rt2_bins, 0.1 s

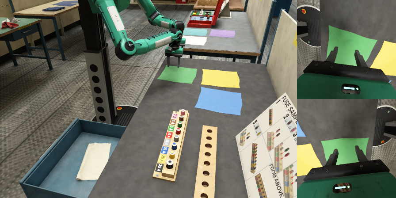R 487 -97 921, -1 0 -100, -100 -2 1, 56. L 482 103 920, 0 0 -100, 100 2 0, 56. Base. Camera 690 -1498 1555, -22 81 -54, 97 25 -3

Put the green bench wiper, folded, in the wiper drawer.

0 128 128 128 128 128 128 124 128 128 128 128 128 128 126 130 136 128
